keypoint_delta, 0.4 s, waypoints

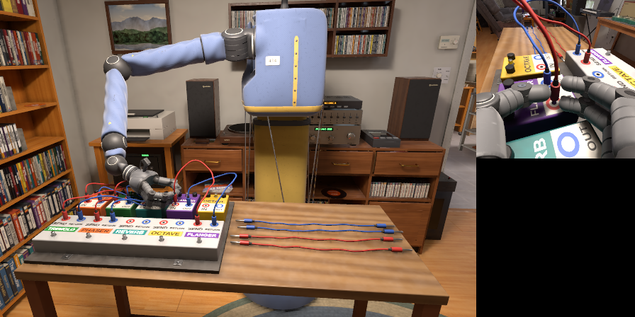R -227 450 900, 87 32 -37, -39 1 -92, 11, tips 0 -18 158, 15 16 160, -15 16 159. Base. Camera 537, 0 33 95, 100 1 0

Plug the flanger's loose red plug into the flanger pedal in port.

R513470494495522512488521496t500497500i500504500m500505501 B500500500
